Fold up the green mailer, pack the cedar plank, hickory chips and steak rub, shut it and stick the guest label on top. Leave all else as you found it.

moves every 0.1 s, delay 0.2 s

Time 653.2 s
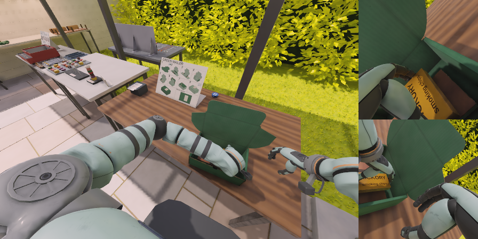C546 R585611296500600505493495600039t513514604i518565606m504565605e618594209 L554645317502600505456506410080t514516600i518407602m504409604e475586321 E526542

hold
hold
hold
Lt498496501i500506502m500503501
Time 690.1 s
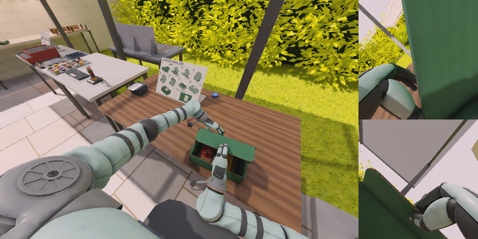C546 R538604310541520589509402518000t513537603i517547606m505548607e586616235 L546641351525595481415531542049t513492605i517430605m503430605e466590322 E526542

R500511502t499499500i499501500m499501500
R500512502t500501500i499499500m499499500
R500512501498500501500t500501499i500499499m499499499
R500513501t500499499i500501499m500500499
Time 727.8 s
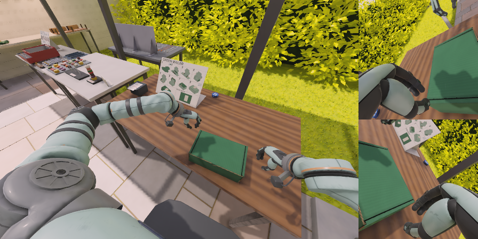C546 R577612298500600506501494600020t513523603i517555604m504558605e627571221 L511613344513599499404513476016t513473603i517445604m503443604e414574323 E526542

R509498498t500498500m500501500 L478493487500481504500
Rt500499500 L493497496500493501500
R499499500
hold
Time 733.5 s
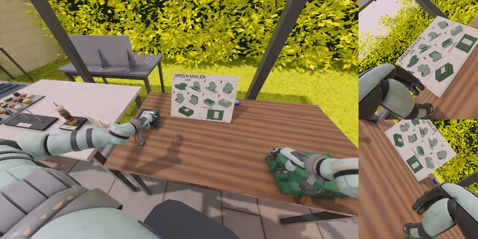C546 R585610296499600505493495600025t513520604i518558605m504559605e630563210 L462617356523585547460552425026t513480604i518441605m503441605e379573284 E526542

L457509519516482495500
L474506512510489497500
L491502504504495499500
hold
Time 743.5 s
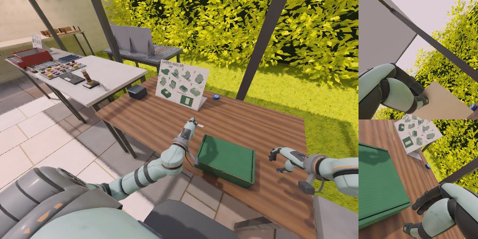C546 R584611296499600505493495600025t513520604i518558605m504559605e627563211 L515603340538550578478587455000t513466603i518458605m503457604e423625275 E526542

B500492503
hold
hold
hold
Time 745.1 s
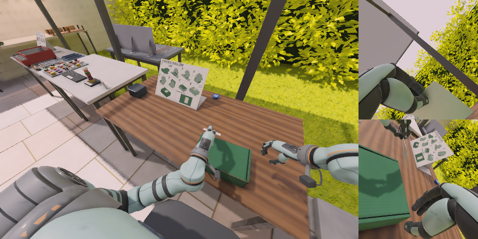C546 R580610303496600507467492594019t513524604i517555605m504557605e629564215 L534603327537550578478587455000t513466603i518458605m503457604e442629269 E526542

R488496515502483500500 L529505477e525498490
R489497515502483500500 L518513486e513499494
R488497516502482501500 L508520493m500503499e502500497
R488497516502482501500 L501518498e497500499
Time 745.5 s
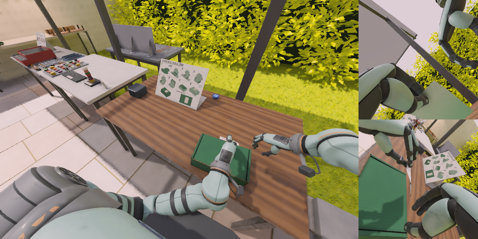C546 R575609310493599508444489582022t513522604i518557605m504557605e627566223 L548605316537550578478587455000t513466603i518458605m503457604e456629263 E526542

R489496515502484500500 L498512500e497500500
R492497508502491500500 Le499500501
R497498502501497500500 L499501499
R499498499
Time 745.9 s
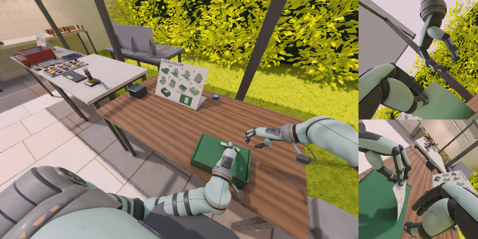C546 R571608317490599509426486565022t513522604i518557605m504557605e624569233 L550613315538550578478587455000t513466603i518458605m503457605e456629262 E526542

hold
hold
hold
R498499500
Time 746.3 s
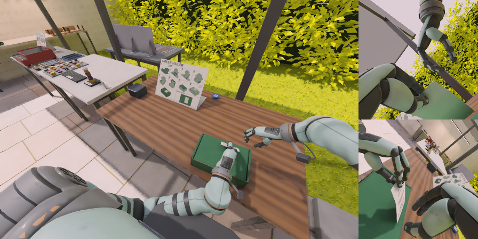C546 R571608317489599509425486565022t513522604i518557605m504557605e624569234 L550613315538550578478587455000t513466603i518458605m503457605e455629262 E526542

R498499501
hold
hold
hold
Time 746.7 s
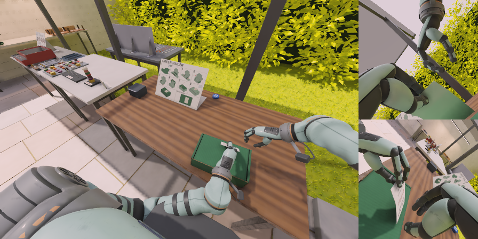C546 R571608317489599509425486565022t513522604i518557605m504557605e624569234 L550613315538550578478587455000t513466603i518458605m503457605e455629262 E526542

L498507498
R498499500 L498516496
R496503503499499500500 L496518493
R492509508499498499500 L494517490
R485520517499496497500 L494518489
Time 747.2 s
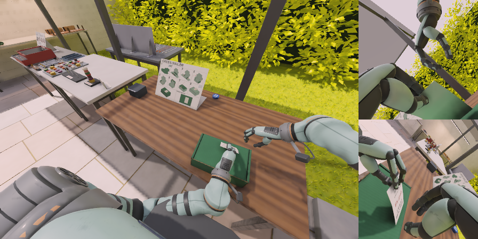C546 R570608318489599509425486565022t513522604i518557605m504557605e623569234 L550617314538550578478587455000t513466603i518458605m503457605e454629262 E526542

R478531524498494496500 L494518490499500500500
R470535519498495497500 L495518493495500502500
R466534510 L496517495492500504500
R477527503 L498509496
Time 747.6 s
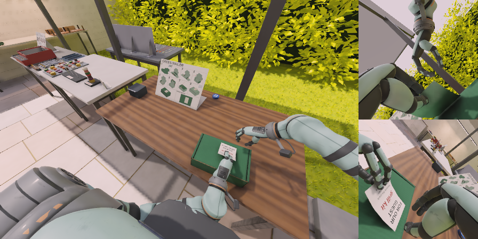C546 R565617325492600506421490560022t513522604i518557605m504557605e617575244 L548625310538550578478586455000t513466603i518458605m503457605e451630259 E526542

R491519499
R498516498
R500516499 L499498499499500500500
R500509500
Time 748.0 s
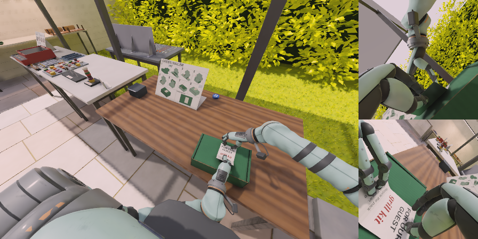C546 R556630327493600505420491559022t513522604i518557605m504557605e611582248 L547630308536557574475582449000t513466603i518458605m503457605e451630256 E526542

R499505499t499500501
R499496500
R499487499
R496483494 Lt501491497i499508497
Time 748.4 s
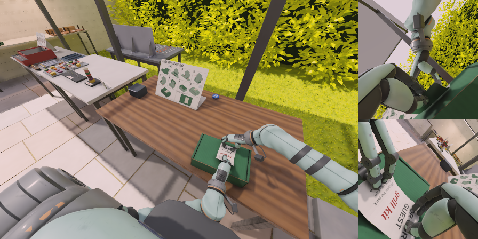C546 R556633328493600505420492559021t513523604i518557605m504557605e610584249 L547630309536557574475582448000t513466604i518458605m503457605e451630257 E526542

R493487487
R492496484
R492504485 L499499499
R495513491
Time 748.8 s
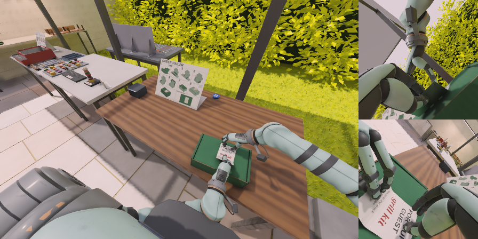C546 R555628324493600505420491559022t512522605i518557605m504557605e612581247 L547630308536558573475582448000t513466604i518458605m503457605e451630255 E526542

R498519497
R499512499
Lt501493498i499506498m501502499
R499507500t501499500 Lt500497499i500502499m500501500
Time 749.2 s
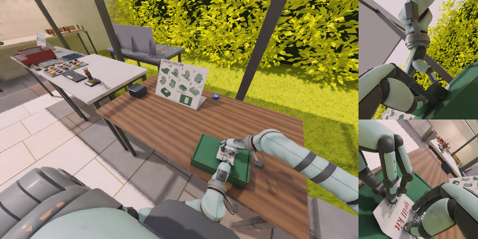C546 R553633321493600505420491559022t513522605i518557605m504557605e613584245 L547630309536558574475582448000t513466604i518458605m503457605e451630256 E526542

Lt500501500i500499500m500499500
Lt500501500i500497501m499498500
Lt500501500m500497500
Lt500502500i500493501m500497500
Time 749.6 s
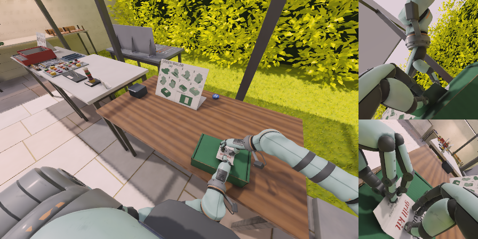C546 R553633321493600505420492559021t512523604i518557605m504557605e613584246 L547630309536558574475582448000t512468604i518459605m503456605e451630257 E526542

Rt501498501 Lt501506500i500492500m500493500
Lt501509500i500491499m500493500
Rt501498502 Lt501510500m500494500
Lt501508500
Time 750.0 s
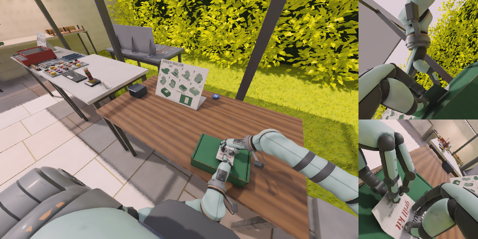C546 R553633321494600505420492559021t512523604i518557605m504557605e613584246 L547630309536558574475582448005t512470604i518453607m503452605e451630257 E526542

Lt501505500
hold
Rt501498501
Lt501500500
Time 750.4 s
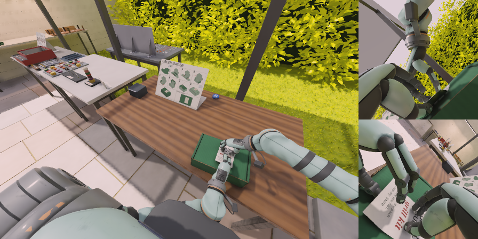C546 R553633321494600505420492559021t512523605i518557605m504557605e613584246 L547630309536558574475582448021t512480604i518447605m503447605e451630257 E526542

Lt501499500
Rt502497501 Lt501498500
L499499499t501498500
L497498495t501498500
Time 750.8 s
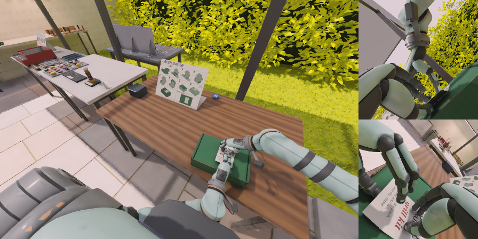C546 R553633321494600505420492559021t512523605i518557605m504557605e613584246 L547630309536557574475582448021t513481604i518447605m503446605e451630257 E526542

L494497490t501498500
L491497486t500498500
L488496486500501500500t499497500e488500495
Rt501496500 L480491492498502501500t499497500e480500498
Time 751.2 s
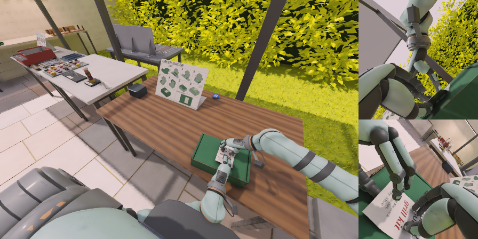C546 R553633321494600505420492559021t513523605i518557605m504557605e613584245 L546630307536558573475582448019t513479604i518447605m503446605e450630255 E526542

L471486500496502502500t499502500i500495500m501495500e471499498
L462482508496502502500t500509500i500490500m501490500e465497501
L457481516496502502500t500511500i500489500m500489500e461495505
L458484525497501502500e463494510
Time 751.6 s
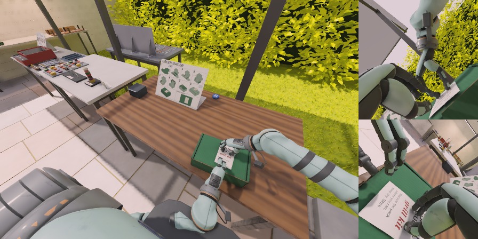C546 R553633321494600505420492559021t513523604i518557605m504557605e613584246 L538627303537560571472580446018t513476604i518446605m503445605e441630253 E526542

L461487532499499501500e468493515
L463490536500498500500e470491517
Rt502497502 L463490538500497500500e471489517
L463490538500497500500e471487517
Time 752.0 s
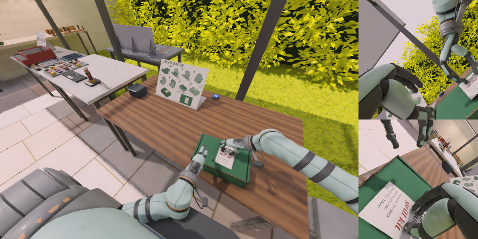C546 R553633321494600505420492559022t512522604i518557605m504557605e613584246 L520620313537565567469576443038t512486604i518435605m503435605e425627258 E526542

L466491535501497500500e473486516
L479494522
hold
L500499500
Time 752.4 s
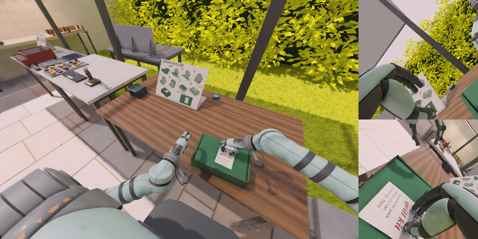C546 R553633321494600505420492559022t512522605i518557605m504557605e613584246 L504616329535564568471576442039t513487604i518435605m503435605e412621266 E526542

hold
hold
hold
L501500501
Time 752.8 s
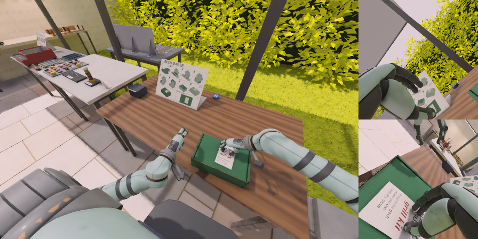C546 R553633321494600505420492559022t512522605i518557605m504557605e613584246 L502616331534564569471577443039t513487604i518435605m503435605e411620266 E526542

hold
hold
Rt502497500
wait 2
R499497499
R499488498
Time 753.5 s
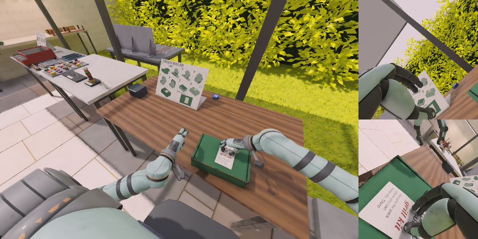C546 R553633321494600505420492559022t512522604i518557605m504557605e613584246 L503616331534564569471577443039t513487604i518435605m503435605e411620266 E526542

R496484493t501499500
R493487486t499502500
R492496484
R493505485
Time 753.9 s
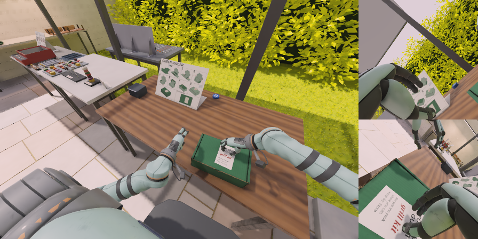C546 R552629319493600505420492559024t514519605i518557605m504557605e614582244 L503616331534564569471577442039t513487604i518435605m503435605e411620265 E526542

R496514491
R499518497
R499512499
R500504499t499501500
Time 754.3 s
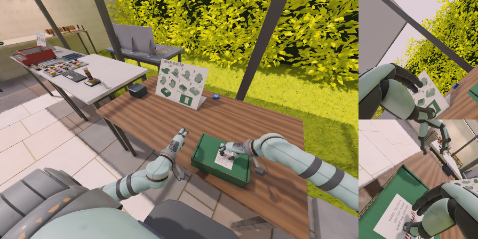C546 R550631314493600505420491559022t513521605i518557605m504557605e615584242 L503616331534564569471577443039t513487604i518435605m503435605e411620266 E526542

R500496499
R499487499
R497483494
R494487488
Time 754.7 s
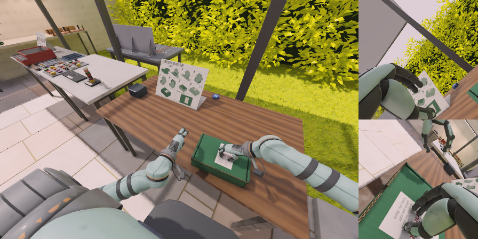C546 R550633314493600505420492559022t513522604i518557605m504557605e615584242 L503616331534564569471577443039t513487604i518435605m503435605e411620266 E526542

R493496485
R493505485
R496513491
R499518497
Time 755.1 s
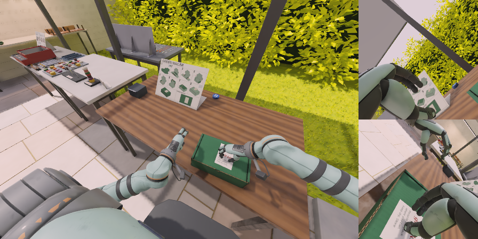C546 R548628310493600505420491559022t513522605i518557605m504557605e617582240 L503616331534564569471577443039t513487604i518435605m503435605e411620266 E526542

R499513499
R500505499
hold
hold
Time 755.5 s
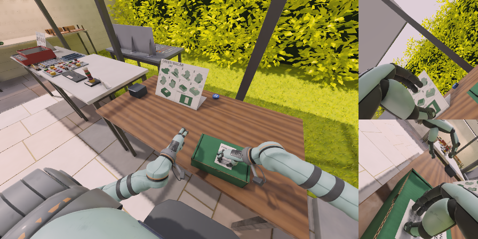C546 R547633308493600505420491559022t512522604i518557605m504557605e616585239 L503616331534564569471577443039t513487604i518435605m503435605e411620266 E526542

R500494500
R500482500t501495500i500503500m500503500
R503468499t501490500i500509500m500509500
R508462496500502500500
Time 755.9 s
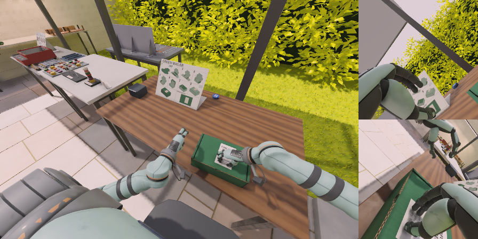C546 R547633308494600505420492559021t512522604i518557605m504557605e616585239 L503616331534564569471577443039t513487604i518435605m503435605e411620266 E526542

R520468491500506500500
R533478487500509500500t500498500
R540484486499510499500
R542486486499510499500
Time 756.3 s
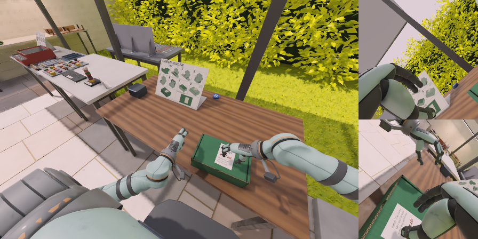C546 R551619306494600505422492562039t513513604i518565605m504565605e621576236 L503616331534564569471577443039t513487604i518435605m503435605e411620265 E526542

R542486486499511499500
R541485485499511499500
R540485485499510499500
R538486487499510499500
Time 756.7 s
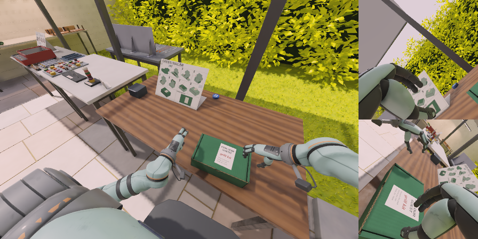C546 R569613301495600505433493574040t513513604i518566605m504566605e628566221 L502616331534564569471577443039t513487604i518435605m503435605e411620266 E526542

R523491492
R507497497499502500500
R500499500
hold
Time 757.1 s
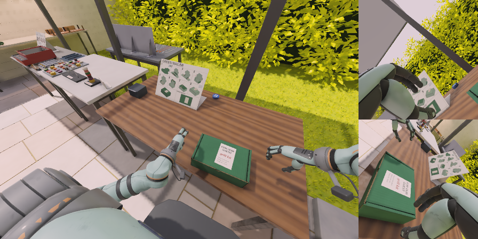C546 R584608296497600505443494582040t513513604i518566605m504566605e630558210 L503616331534564569471577443039t513487604i518435605m503435605e411620266 E526542

hold
hold
hold
hold
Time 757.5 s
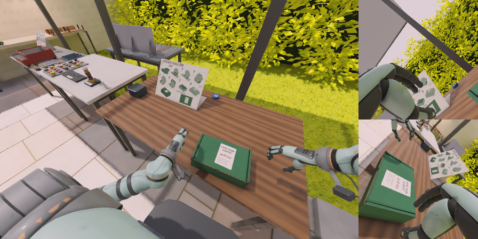C546 R585608295497600504444495583040t513513604i518566605m504566605e630558209 L503616331534564569471577443039t513487604i518435605m503435605e411620266 E526542

hold
hold
hold
hold
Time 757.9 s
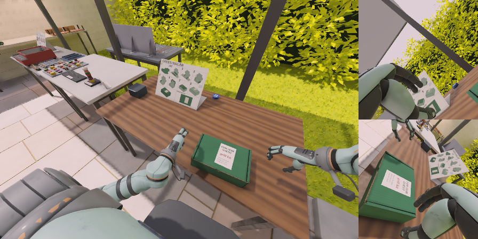C546 R585608295497600504444495583040t513513604i518566605m504566605e630558210 L503616331534564569471577443039t513487604i518435605m503435605e411620266 E526542

hold
hold
hold
hold
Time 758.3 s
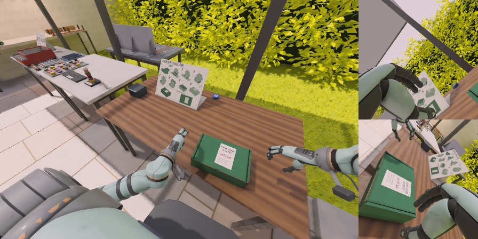C546 R585608295497600504444495583040t513513604i518566605m504566605e630558210 L503616331534564569471577443039t513487604i518435605m503435605e411620266 E526542

done
